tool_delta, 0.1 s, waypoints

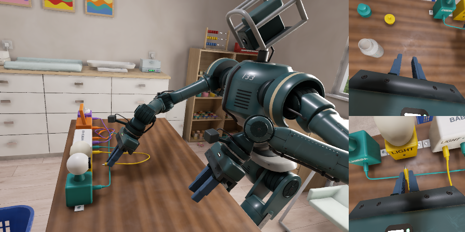R -186 431 718, -52 83 -20, -36 0 93, 11. L 84 340 463, -57 82 -6, -11 0 99, 26. Base. Camera 476, 3 32 95, 100 -9 0

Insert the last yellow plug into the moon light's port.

R503501509498500503489 L500500500499500500500 B500500500
